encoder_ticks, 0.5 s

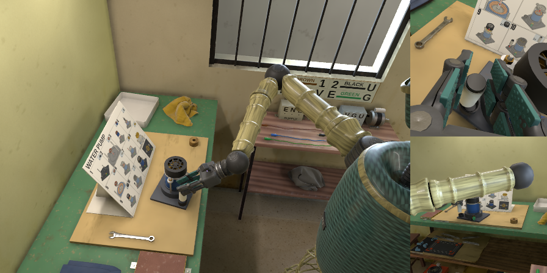R joints 101 50 67 134 22 59 90, 703 -76 140, 81 30 -51, 34 -94 0, 28. Torso joints 627. Base. Camera 474 679 1065, 16 -75 -65, -97 -24 5
3195,2617,2810,3572,2294,2723,3076,28,627,0,0,2048

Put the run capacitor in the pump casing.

3189,2621,2805,3566,2287,2718,3075,20,627,0,0,2048
